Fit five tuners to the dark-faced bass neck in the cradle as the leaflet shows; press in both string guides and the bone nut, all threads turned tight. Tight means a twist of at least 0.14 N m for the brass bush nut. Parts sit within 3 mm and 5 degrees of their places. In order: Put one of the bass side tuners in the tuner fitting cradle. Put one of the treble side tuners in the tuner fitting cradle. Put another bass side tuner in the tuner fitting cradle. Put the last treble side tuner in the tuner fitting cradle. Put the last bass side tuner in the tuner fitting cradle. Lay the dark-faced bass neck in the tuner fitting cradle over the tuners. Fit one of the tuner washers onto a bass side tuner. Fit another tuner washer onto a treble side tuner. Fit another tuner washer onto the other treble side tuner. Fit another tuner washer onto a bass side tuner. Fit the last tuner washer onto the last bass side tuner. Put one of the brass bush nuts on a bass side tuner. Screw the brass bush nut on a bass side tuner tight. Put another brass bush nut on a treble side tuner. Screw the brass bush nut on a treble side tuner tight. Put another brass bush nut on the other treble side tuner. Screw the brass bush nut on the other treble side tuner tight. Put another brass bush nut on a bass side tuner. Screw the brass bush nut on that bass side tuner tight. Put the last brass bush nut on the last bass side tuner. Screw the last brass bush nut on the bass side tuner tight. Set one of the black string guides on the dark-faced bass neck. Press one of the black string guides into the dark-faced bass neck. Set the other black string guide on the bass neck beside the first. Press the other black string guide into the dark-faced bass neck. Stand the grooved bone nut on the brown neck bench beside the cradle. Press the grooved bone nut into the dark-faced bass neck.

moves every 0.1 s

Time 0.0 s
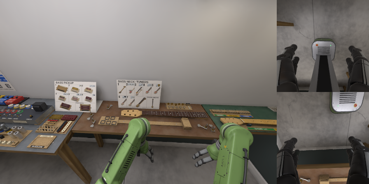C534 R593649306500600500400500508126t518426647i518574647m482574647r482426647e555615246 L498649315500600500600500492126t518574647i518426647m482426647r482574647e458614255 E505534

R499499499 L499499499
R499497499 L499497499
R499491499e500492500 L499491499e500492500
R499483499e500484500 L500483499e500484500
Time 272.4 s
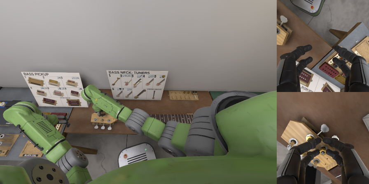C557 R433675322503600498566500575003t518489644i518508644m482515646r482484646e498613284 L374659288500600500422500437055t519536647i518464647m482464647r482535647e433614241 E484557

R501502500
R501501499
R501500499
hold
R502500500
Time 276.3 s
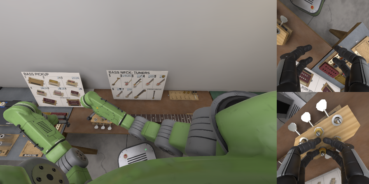C557 R433677315502600502418500558003t518489645i518508644m482515646r482483646e500625279 L374659288500600500422500437055t519536647i518464647m482464647r482535647e432614241 E484557

R501488500500498500500t500492502i500511503m500505501r500497501
R502485499500490500500r500497500
R504487497500481500500
R506492498501473500500
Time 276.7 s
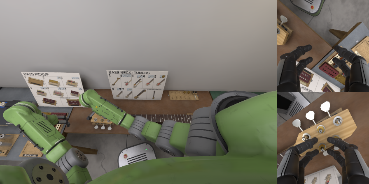C557 R434672315501600502411500546023t518480647i518519647m482519647r482481647e501625278 L374659288500600500422500437055t519536647i518464647m482464647r482535647e433614241 E484557

R507496500502466500500
R508499502502456499500
R507500504502446500500
R506500504502442500500
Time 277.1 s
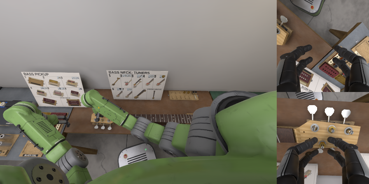C557 R436671316500600505400500495023t518480647i518520647m482520647r482480646e504625277 L374659288500600500422500437055t519536647i518464647m482464647r482535647e432614241 E484557

R505499505502441501500
R503499505502441501500
R501499504501442501500
R499500503501441502500
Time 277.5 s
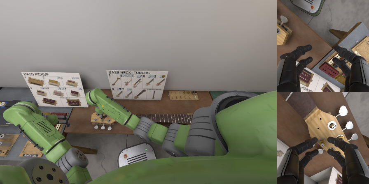C557 R437671318493600504448500415023t518480647i518520647m482520647r482480646e506625278 L374659288500600500422500437055t519536647i518464647m482464647r482535647e432614241 E484557

R498499503501441502500
R498499500500441502500
R498498499500441502500
R498499498499441503500
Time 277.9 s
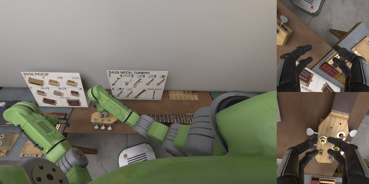C557 R435671319490599496531500405023t518480647i518520647m482520647r482480646e506623280 L374659288500600500422500437055t519536647i518464647m482464647r482535647e432614241 E484557

R499499496499441502500
R500498495499441502500
R502498495498441502500
R504498495498441501500
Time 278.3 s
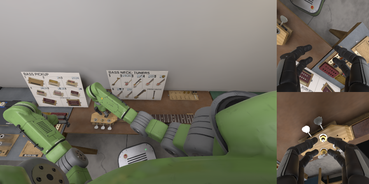C557 R435671317494599488588500453023t518480647i518520647m482520647r482480646e503618283 L374659288500600500422500437055t519536647i518464647m482464647r482535647e432614241 E484557

R505498495498441500500
R507498496498441500500
R508498498498441500500
R508498501498441499500
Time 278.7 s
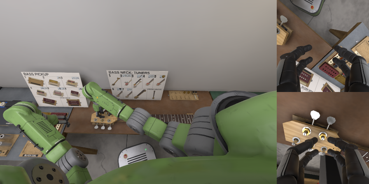C557 R438671316508598485589500546023t518480647i518520647m482520647r482480646e498611284 L374659288500600500422500437055t519536647i518464647m482464647r482535647e433614241 E484557

R507500503498441499500
R505504505499441498500
R503509506499445498500
R502512504500465499500
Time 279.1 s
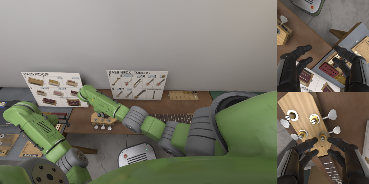C557 R440672318520598495524500597023t518480647i518520647m482520647r482480646e495605283 L374659288500600500422500437055t519536647i518464647m482464647r482535647e433614241 E484557

R502513500500487500500t500503500i500496500m500497500r500503500
R502508499t500505500i500494500m500494500r500505500
R502503499t500505500
Rt500501500m500495500r500505500
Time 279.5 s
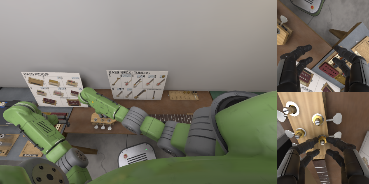C557 R440676319521598497513500599017t518483647i518516647m482516647r482483647e495606283 L374659288500600500422500437055t519536647i518464647m482464647r482535647e433614241 E484557

Rt500505498i500494497m500495498r500504498
Rt500509496i500487495m500490495r500510496
Rt500513495i500482492m500486493r500513494
R501500499500504500500t500508497i500488495m500494497r500506497
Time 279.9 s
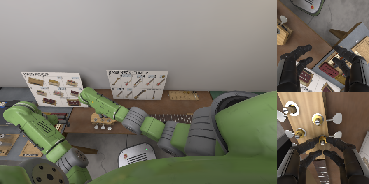C557 R440676318521598497513500599014t518484646i518515646m482506643r482492643e495607283 L374659288500600500422500437055t519536647i518464647m482464647r482535647e433614241 E484557

R500500497500524500500t500505498i500493497m500503501r500497501
R499500495500545500500i500492497m500502501r500498501
R498500494500557500500t500506497i500490496m500500501r500501500
R497500494500559500500t500508497i500488496m500497499r500503499
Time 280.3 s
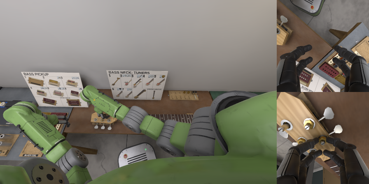C557 R439676317516598487563500578015t518484646i518515646m482507644r482491644e495609285 L374659288500600500422500437055t519536647i518464647m482464647r482535647e432614241 E484557

R496499495500559500500t500509497i500486495m500495498r500505498
R495499496500559500500t500510496i500485494m500494497r500505497
R494499498500559500500t501511496i500483493m500494497r500506497
R494500499500559500500
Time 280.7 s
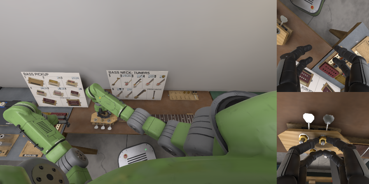C557 R436676315501598479600499503014t518485646i518515646m482506643r482493643e500616285 L374659288500600500422500437055t519536647i518464647m482464647r482535647e432614241 E484557

R494499501500559500500
R495499502500559500500t500510496
R495500504501558500500
R496500505501559500500
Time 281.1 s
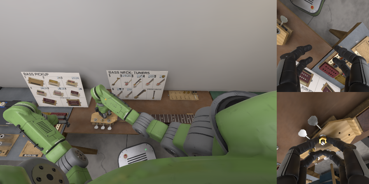C557 R433676316485598486567499426014t519485646i518515646m482505643r482493643e506623281 L374659288500600500422500437055t519536647i518464647m482464647r482535647e432614241 E484557

R497499505500559501500
R499499506500559501500
R500499506500559500500
R501499506500559500500
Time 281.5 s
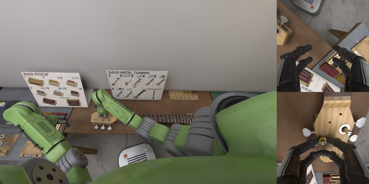C557 R432676319480598502487500401014t519485646i518515646m482505643r482493643e509627277 L374659288500600500422500437055t519536647i518464647m482464647r482535647e432614241 E484557

R503499506501559500500
R504499505501559500500
R505499505500559500500
R506499504500559500500
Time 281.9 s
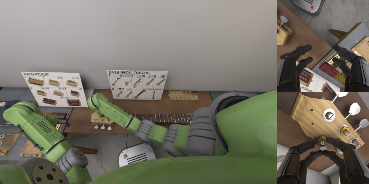C557 R433676322487598516422500437014t519484646i518515646m482505643r482493643e508628275 L374659288500600500422500437055t519536647i518464647m482464647r482535647e432614241 E484557

R507499502500559500500
R508499501500559500500
R508499499500559500500
R507499498500555499500t500508497i500488495m500496498r500504498
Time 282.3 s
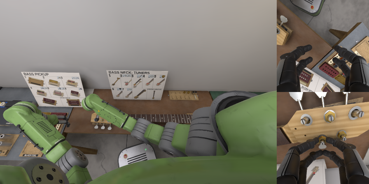C557 R437676323505598520404500528014t518484646i518514646m482505643r482493643e502626277 L374659288500600500422500437055t519536647i518464647m482464647r482535647e432614241 E484557

R505495498500535499500t500503499i500496499m500499500r500501500
R502491500500510500500t500499500i500501500m500501500r500499500
R499488501500479501500t500499500i500501500m500501500r500499500
R497489501500455500500t500499500i500502500m500502500r500498500
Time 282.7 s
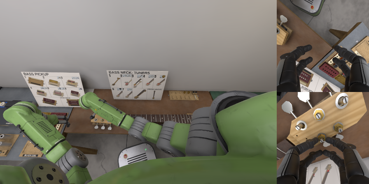C557 R438674323509598518410500544016t518483646i518515646m482507643r482492643e501624277 L374659288500600500422500437055t519536647i518464647m482464647r482535647e433614241 E484557

R496494500500444500500t500497500i500504500m500507501r500494501
R494498500500442500500t500498500i500504500m500509502r500492502
R494500498500442500500m500509503r500492503
R495500497500441500500m500507502r500494502
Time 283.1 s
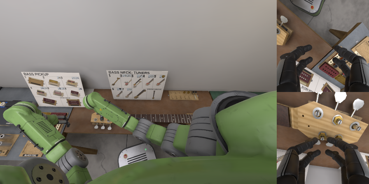C557 R434672323493598519407500463022t518481647i518519646m482515645r482485645e506627276 L374659288500600500422500437055t519536647i518464647m482464647r482535647e432614241 E484557

R496499495500441501500
R497499494500442501500m500503501r500497501
R498499493500442500500e504494505 Le500501500
R499500493500442500500
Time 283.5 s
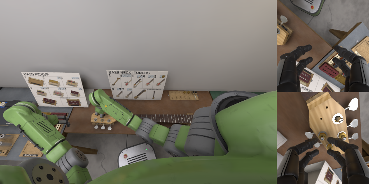C557 R432673320481598507467500405023t518481647i518519646m482519646r482481646e509627277 L374659288500600500422500437055t519536647i518464647m482464647r482535647e432615241 E484557

R501500493500442500500
R502500493500442500500
R503498493500442501500
R505499493500442501500
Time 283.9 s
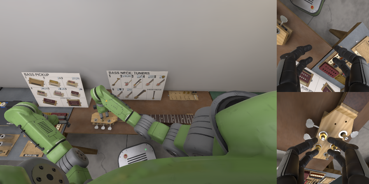C557 R432673317482598490550500413023t518481647i518519646m482519647r482480647e507623280 L374660288500600500422500437055t519536647i518464647m482464647r482535647e432615241 E484557

R507499494500441500500
R507499496500441500500
R507499497500442500500
R508499498500442500500
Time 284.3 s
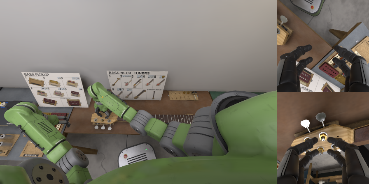C557 R435673315496598480598500481023t518481647i518519646m482519647r482480647e502617284 L374660288500600500422500437055t519536647i518464647m482464647r482535647e432615241 E484557

R508499500500441500500
R508499501500442500500
R507499502500442500500
R507500503500441500500
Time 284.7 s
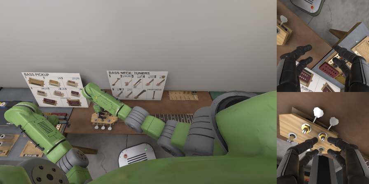C557 R438673315511598482585500553023t518481647i518519646m482519647r482480647e496610285 L374660288500600500422500437055t519536647i518464647m482464647r482535647e433615241 E484557

R505501505500441500500
R504504505500446500500
R503508503500466500500
R502509501500487500500t500503500i500498500m500497500r500503500
